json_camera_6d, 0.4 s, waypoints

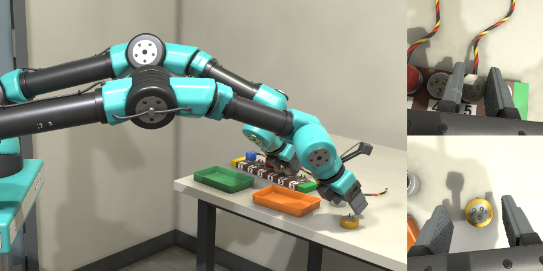R 347 156 1481, 53 68 51, 49 25 -84, 62. L 255 81 1775, 54 54 64, 64 23 -73, 27. Camera 609, 2 -96 -27
{"right": {"position": [0.347, 0.156, 1.481], "rotation": [0.694, -0.692, 0.199, 0.486, 0.246, -0.838], "gripper": 0.062}, "left": {"position": [0.255, 0.081, 1.775], "rotation": [0.542, -0.810, 0.227, 0.644, 0.226, -0.731], "gripper": 0.027}}

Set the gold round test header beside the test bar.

{"right": {"position": [0.347, 0.156, 1.482], "rotation": [0.694, -0.692, 0.200, 0.487, 0.246, -0.838], "gripper": 0.062}, "left": {"position": [0.263, 0.081, 1.776], "rotation": [0.456, -0.835, 0.309, 0.769, 0.196, -0.608], "gripper": 0.000}}
